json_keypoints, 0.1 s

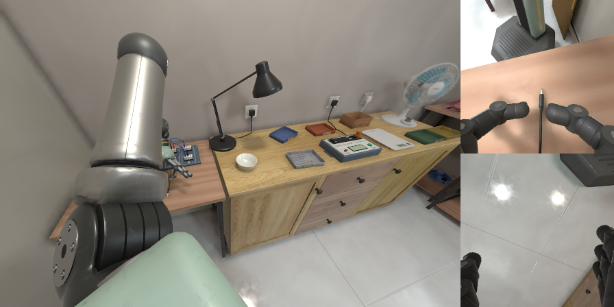R 322 -410 -5, 0 0 -100, 0 100 0, 126, tips 0 -75 145, 23 74 147, 0 74 147, -23 74 147. L 232 567 58, -35 -54 -77, -71 69 -16, 16, tips 0 18 129, 23 -103 129, 0 -16 131, -23 -101 131. Base. Head 45 38. Camera 114 62 551, 56 56 -62, 71 -71 0
{"right": {"points": [322.6, -410.5, 115.0, 322.4, -483.5, -5.0, 322.3, -337.4, -4.9], "thumb": [0.0, -75.3, 145.1], "index": [23.0, 73.6, 146.7], "middle": [0.0, 73.6, 146.7], "ring": [-23.0, 73.6, 146.7]}, "left": {"points": [274.2, 631.8, 149.8, 219.2, 579.6, 55.1, 244.5, 554.8, 60.8], "thumb": [0.0, 17.8, 128.6], "index": [23.0, -102.6, 129.1], "middle": [0.0, -15.8, 130.7], "ring": [-23.0, -100.9, 130.7]}, "base": [0.0, 0.0, 0.000], "head": [0.786, 0.664]}

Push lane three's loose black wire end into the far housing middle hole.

{"right": {"points": [322.4, -410.6, 115.0, 322.3, -483.6, -5.0, 322.3, -337.5, -5.0]}, "left": {"points": [272.6, 631.5, 133.8, 216.6, 579.0, 39.8, 242.6, 554.6, 44.8], "thumb": [0.0, 18.0, 128.9], "index": [23.0, -102.5, 129.1], "middle": [0.0, -16.4, 130.5], "ring": [-23.0, -103.4, 129.1]}}
